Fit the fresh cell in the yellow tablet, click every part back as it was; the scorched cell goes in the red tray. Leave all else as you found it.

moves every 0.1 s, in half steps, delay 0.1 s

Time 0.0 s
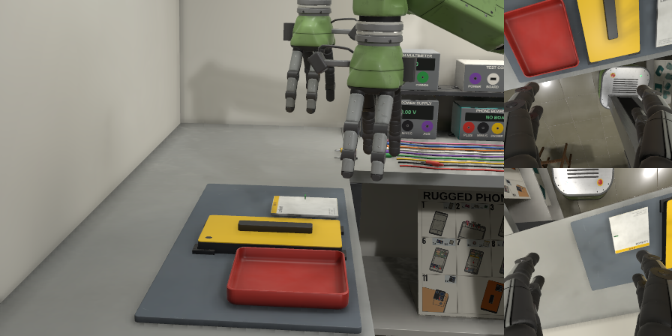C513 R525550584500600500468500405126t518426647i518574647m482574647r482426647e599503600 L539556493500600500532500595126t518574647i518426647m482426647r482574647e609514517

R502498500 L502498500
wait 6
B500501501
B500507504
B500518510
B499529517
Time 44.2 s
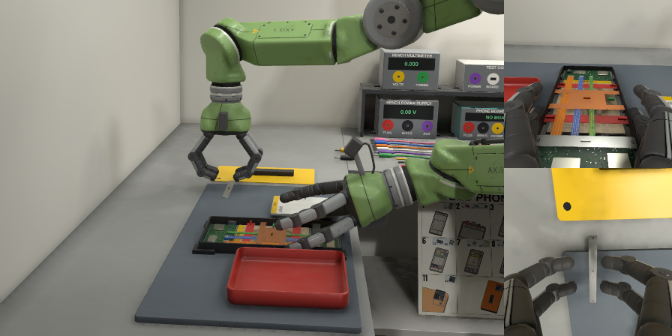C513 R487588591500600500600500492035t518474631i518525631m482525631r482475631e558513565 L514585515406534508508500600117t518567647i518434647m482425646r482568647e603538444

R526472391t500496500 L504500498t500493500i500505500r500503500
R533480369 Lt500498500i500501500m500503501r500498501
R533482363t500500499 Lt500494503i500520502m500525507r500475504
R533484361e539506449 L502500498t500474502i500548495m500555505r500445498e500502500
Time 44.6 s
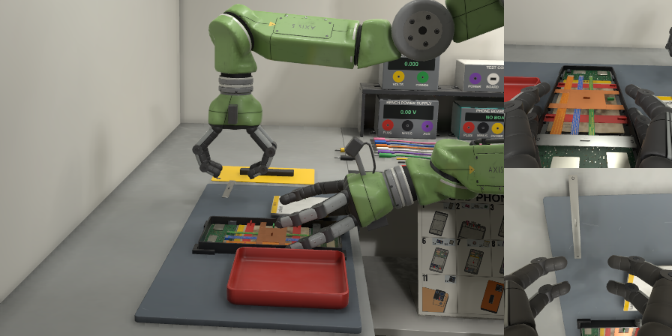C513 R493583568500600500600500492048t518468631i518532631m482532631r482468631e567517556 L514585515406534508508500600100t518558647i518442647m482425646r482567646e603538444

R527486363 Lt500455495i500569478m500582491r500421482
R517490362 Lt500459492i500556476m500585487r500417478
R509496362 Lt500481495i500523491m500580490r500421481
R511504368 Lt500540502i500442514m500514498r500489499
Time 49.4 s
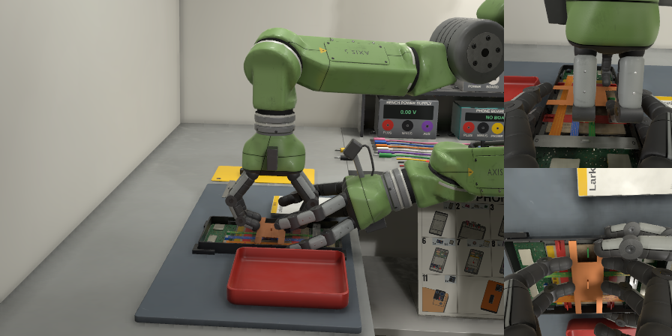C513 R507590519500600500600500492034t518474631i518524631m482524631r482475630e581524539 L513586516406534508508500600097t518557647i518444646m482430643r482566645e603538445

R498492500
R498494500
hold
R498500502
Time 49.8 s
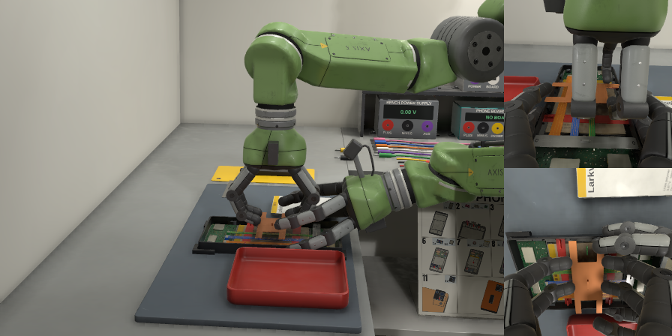C513 R507588519500600500600500492034t518474631i518524631m482524631r482475630e581523539 L513586516406534508508500600097t518557647i518444646m482430643r482566645e603538445

R498500502
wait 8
R474496503 L500510500t500503500i500495500m500551502r500453501
R452490511 L500504502t500510500i500489500m500545505r500459504
R447470539 L500498504t500515500i500485500m500539509r500466508
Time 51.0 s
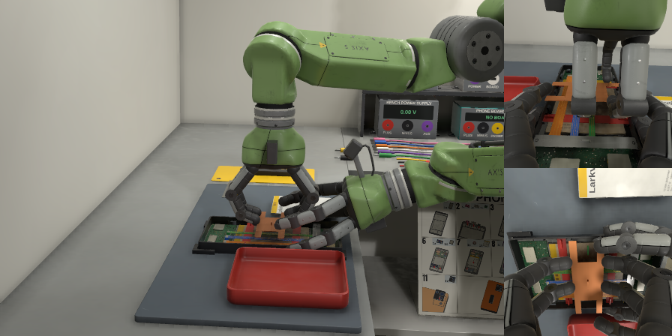C513 R506587519500600500600500492034t518474631i518524631m482524631r482475630e580523539 L513586516406534508508500600099t518557647i518443646m482430643r482565645e603538445

R460456571 L502494504t500513500i500487500m500535511r500471509
R486464604 Lm500532510r500473508
R509486626 Lm500531508r500475507
R527502637 Lm500530507r500477506
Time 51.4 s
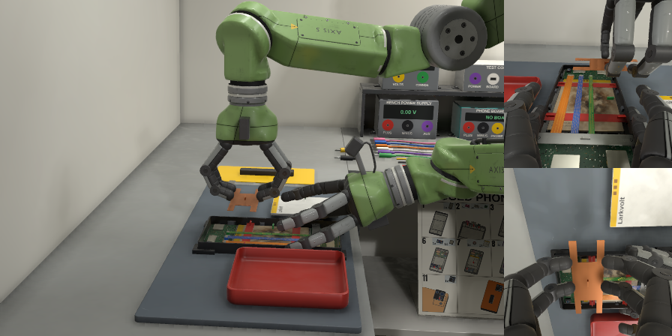C513 R497581532500600500600500492034t518474631i518524631m482524631r482475630e573519542 L514585516407535508508500600126t518574647i518426646m482429648r482566650e603538445

R535506637 L496500506m500530507r500479505
R541506633e533498535 Lr500480504e498502506
R545506631e529498533 Lm500530507r500482504
R547508631e525498533 Lr500484503
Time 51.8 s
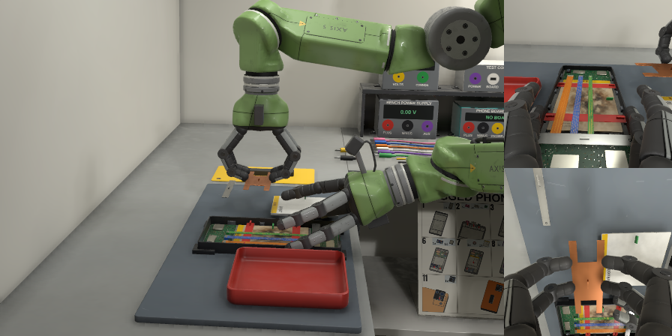C513 R504581561500600499600500492034t518474631i518524631m482524631r482475630e580519551 L514584516407535508508500600126t518574647i518426646m482427648r482566650e603538445

R547508631e517498532 Lr500485503
R545508631e509494534 Lm500530506r500487502e498500506
R545508631 Lm500529506r500489502
R545506631 Lm500528506r500491502
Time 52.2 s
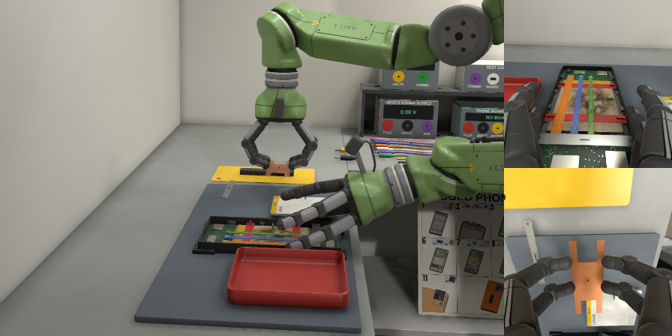C513 R513582588500600499600500492034t518474631i518524631m482524631r482475630e583519558 L514584516407535507508500600126t518574647i518426646m482428648r482566650e603538445

R547508633 Lr500492502
R545506633 Lm500526505r500493502
R547506633 Lm500525505r500494501
R545506633 Lr500496501
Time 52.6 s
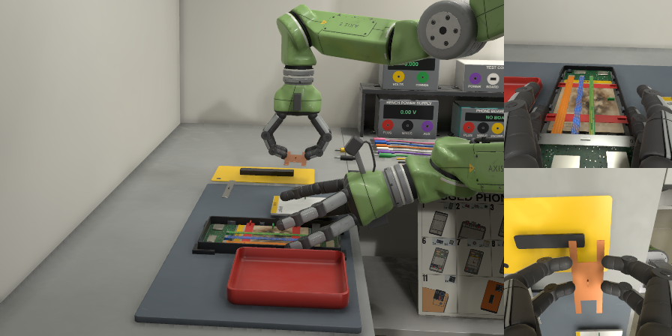C513 R522584615500600499600500492034t518474631i518524631m482524631r482475630e582517568 L514585515407535507507500600126t518574647i518426646m482429648r482567649e603538445

R545508631 Lm500523505r500497501
R543508627 Lr500498501
R541510617 Lm500522505r500498500
R532524589 Lm500521505r500499500
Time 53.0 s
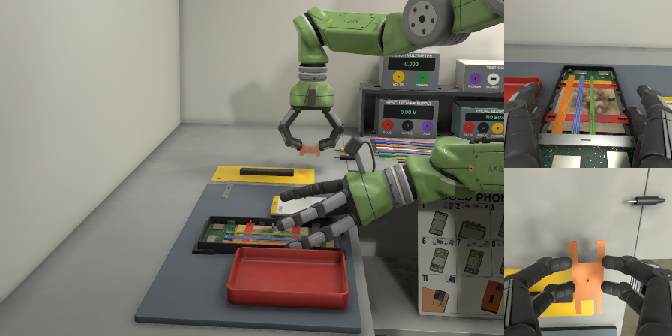C513 R531586643500600499600500492034t518474631i518524631m482524631r482475630e579513584 L514585515407535507507501600126t518574647i518426646m482430648r482569649e603538445

R521540558 Lm500520505r500501500
R509544528 Lm500520505r500501500
R502536510 Lm500519505r500501500
R498524500 Lm500518505r500501500
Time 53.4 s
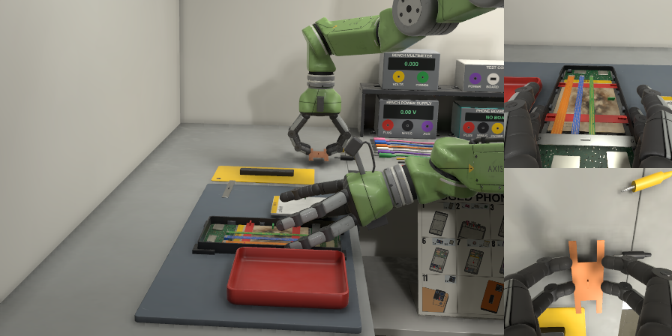C513 R536592657501600499600499492034t518474631i518524631m482524631r482475630e577510595 L514585515407535507507501600126t518574647i518426646m482429648r482571648e603538445

R498516498 Lr500502499
R498508498 Lm500517505
R500508496 Lm500516505r500501499
Lr500501500
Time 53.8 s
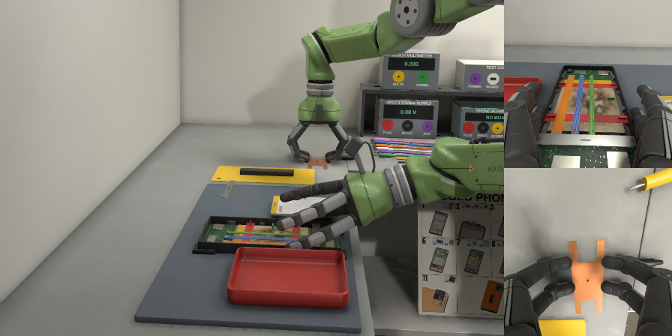C513 R536596657500600500600500492034t518474631i518524631m482524631r482475630e576510596 L514585515407535507508501600126t518574647i518426646m482429648r482572647e603538445

Lm500516505r500501500
Lm500515504r500501500
hold
Rt500504499 L502498506m500514504
Rt500501500i500497500m500497500r500503500 L516498502
Rt500496502i500505502m500504502r500496502 L534498499m500513504
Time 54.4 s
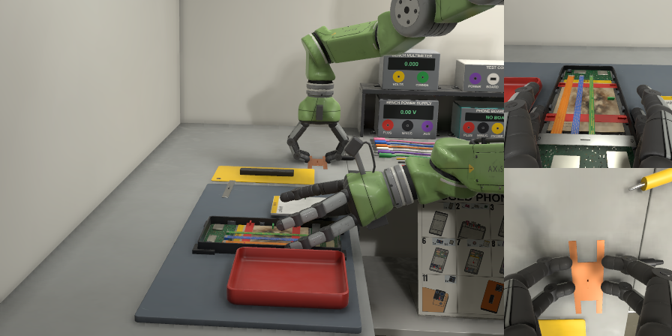C513 R536596657500600500600500492034t518474631i518524631m482524631r482475630e576510596 L514585515406535507508501600126t518574647i518426646m482429647r482574647e603538445

Rt500492502i500510503m500510503r500491503 L546498497
R502506498t500491502i500511503m500511503r500490503 L550496497m500511503
Rt500492502i500511503m500511503r500489503 L544496497m500510503
R504508496t500494502i500509503m500510503r500491503 L534498499m500508503
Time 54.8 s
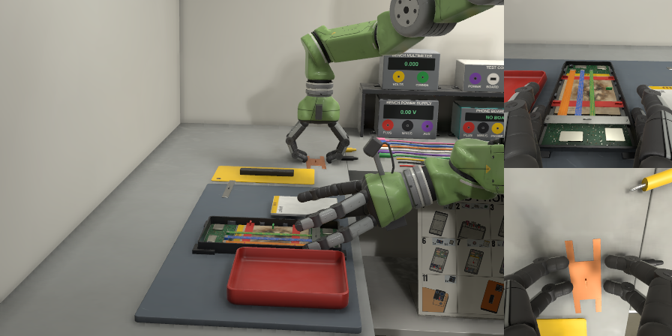C513 R535596657500600500600500492045t518468632i518529632m482529632r482471632e576510596 L522585514406534508509501600126t518574647i518426646m482431648r482574647e604537441

R504504496t500496502i500508503r500492503 L520498500m500507502
R504498494i500507503m500507503r500493503 Lm500506502
R504492496 Lm500505501
R504486496t500502500i500503501 Lm500504501
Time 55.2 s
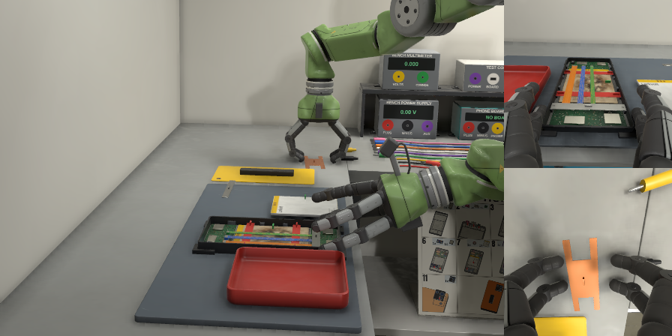C513 R536595657500600500600500492058t518463634i518537634m482537634r482464634e577510596 L526585514406534508508501600126t518574647i518426646m482431649r482574647e604537439

R502486498i500499500m500499500r500500501 Lm500503501
Rt500502500i500496499m500496499r500504499 Lm500503501
Ri500496499m500495499 Lm500502501
Ri500497499r500504499
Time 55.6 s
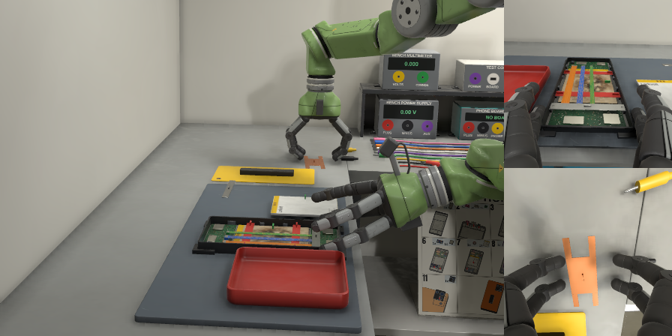C513 R536593657500600500600500492057t518465634i518538635m482538635r482462636e577510595 L526584514406534508508500600126t518574647i518426646m482430648r482574647e604537439

Rm500498499r500502499 Lm500501500
hold
R502498496 Lm500501500
R504496496
Lm500501500
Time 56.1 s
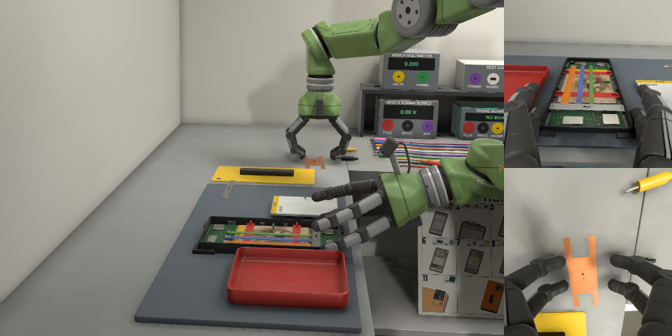C513 R536593657500600500600500492054t518465634i518535634m482534634r482466634e577510595 L526584514406534508508500600126t518574647i518426646m482428647r482574647e604537439

Lm500501500
Lm500500501
Lm500499500
R500488494t500504496i500495496m500495496r500505496 Lt500495500i500505500r500495500
R500468488t500510496i500489496m500490496r500511496 L502498498t500489500i500511500r500489500
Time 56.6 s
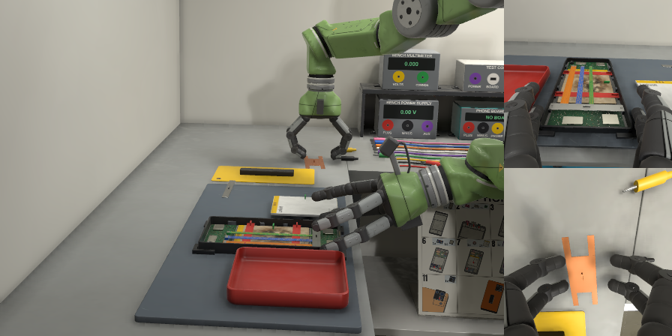C513 R536593657500600500600500492053t518465634i518535634m482534634r482466634e577511594 L526584514406534508508500600126t518574647i518426647m482427647r482574647e604537439

R493456464t500511497i500488497m500489497r500511497 L502498498t500489500i500512500r500489500
R484464422500500498500i500490499m500489499r500511499 Lt500491500i500511500
R475478383500500496500t500505500i500489500m500489500r500511500 Lt500494500i500504500r500503500
R471486365498500496500t500505500i500495500m500496500r500504500 L502500496t500495499i500504499m500501500
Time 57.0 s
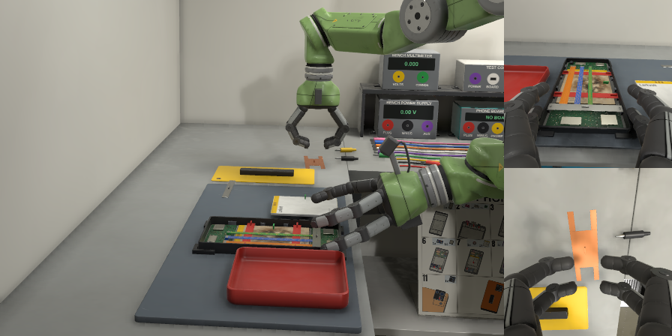C513 R534586646501600500600499492029t518477630i518522630m482521630r482479630e579512587 L526584515406534508508500600104t518560647i518441647m482425646r482566646e604537439

R469490361498500496500t500506500i500495500m500496500r500504500 Lt500497502i500515501m500518505r500480503
R469494361498500496500t500499499i500496498m500496499r500504499 Lt500477502i500543497m500549505r500449499
R469494363498500494500t500507495i500483491m500483491r500517491e513504434 Lt500458496i500564482m500576493r500424484e500502500
R469494363t500502501i500499501m500499501r500501501 Lt500455490i500560474m500586485r500417476
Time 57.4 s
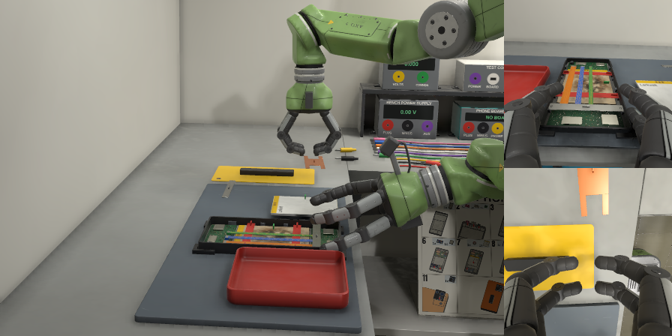C513 R528584618504600500600496492018t518481630i518515629m482515629r482486630e584517569 L526584514406534508508500600057t518543649i518470647m482430647r482565647e604537439

R467494361498500496500t500505499i500495498m500495498r500505498 L502500498500500500500t500476493i500530486m500582487r500421478
R469494361498500496500t500500502i500507504m500507504r500493504 Lt500539502i500441513m500516498r500492499
R469492361496500496500t500500501 Lt500541503i500436516m500518498r500490499
R469492361496500496500 Lm500521498r500488500
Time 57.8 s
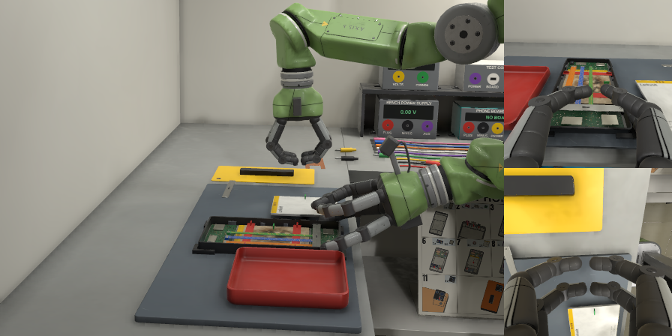C513 R521582589507600500599493492010t518486629i518511629m482511629r482489629e587518558 L526584514406534507508501600041t518537647i518480646m482430645r482566645e604538440

R469494363498500496500 Lm500523499r500484501
R469492363498500496500 Lm500525501r500481502
R471492363498500496500 Lm500527501r500478502
R473494363496500496500 Lm500529502r500476503
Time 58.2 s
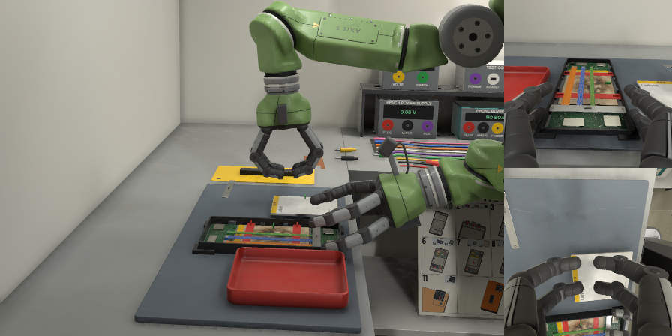C513 R514581561510599500599490492014t518485630i518514630m482514630r482486630e585519551 L525584514406534508508500600096t518556647i518444647m482432642r482568644e604538439

R475494361 Lm500531503r500474503
R481496360498500498500 Lm500533503r500471503
R497502368 Lm500536503r500469503
R524510387 Lm500538503r500467503
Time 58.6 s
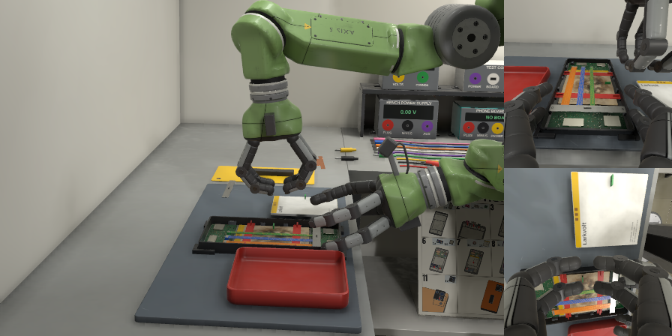C513 R510580532513599500599487492014t518485630i518514630m482515630r482486630e579518544 L525584514406534508508500600097t518557647i518444647m482432643r482568644e604538439

R550518419 Lm500540502r500465502
R567524455 Lm500542502r500462502
R562526481 Lm500544502r500460502
R540526493 Lm500546501r500458502
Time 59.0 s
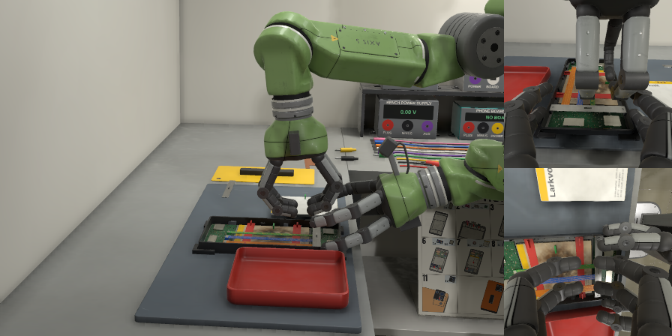C513 R521585518512599500599488492014t518485630i518514630m482515630r482486630e588523540 L526584514406534507508501600097t518557647i518444647m482432644r482568644e604538439

R518520498 Lm500548500r500456501
R506510500 Lm500551500r500454500
Lm500552499r500452500
Lr500450499
